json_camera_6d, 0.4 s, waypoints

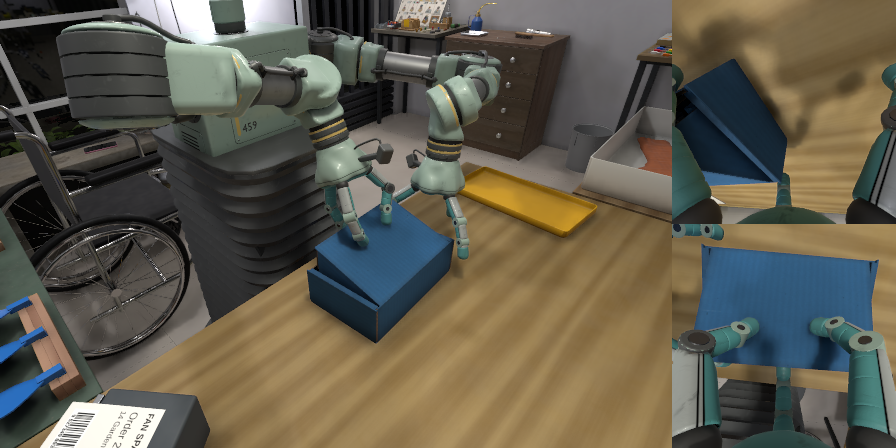R 49 6 665, 36 89 29, -88 43 -20, 59, tips 0 -38 147, 33 20 147, -32 18 146. L 178 16 763, -6 90 44, 61 -31 73, 142, tips 0 100 134, 88 -51 134, -86 -50 134. Base. Camera 485, -5 -83 -56
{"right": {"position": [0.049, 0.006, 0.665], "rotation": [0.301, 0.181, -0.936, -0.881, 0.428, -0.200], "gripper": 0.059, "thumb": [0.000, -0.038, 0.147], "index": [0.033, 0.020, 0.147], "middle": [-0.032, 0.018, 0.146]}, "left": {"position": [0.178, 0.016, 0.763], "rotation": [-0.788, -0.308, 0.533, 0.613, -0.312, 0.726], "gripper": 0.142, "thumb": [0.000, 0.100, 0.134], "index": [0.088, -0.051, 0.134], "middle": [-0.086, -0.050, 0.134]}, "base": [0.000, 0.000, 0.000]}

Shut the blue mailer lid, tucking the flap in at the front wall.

{"right": {"position": [0.045, 0.015, 0.674], "rotation": [0.322, 0.249, -0.913, -0.897, 0.390, -0.209], "gripper": 0.042, "thumb": [0.000, -0.036, 0.146], "index": [0.023, 0.021, 0.146], "middle": [-0.023, 0.016, 0.144]}, "left": {"position": [0.178, 0.016, 0.763], "rotation": [-0.790, -0.308, 0.531, 0.611, -0.313, 0.727], "gripper": 0.142, "thumb": [0.000, 0.100, 0.134], "index": [0.086, -0.051, 0.134], "middle": [-0.087, -0.050, 0.134]}, "base": [0.000, 0.000, 0.000]}
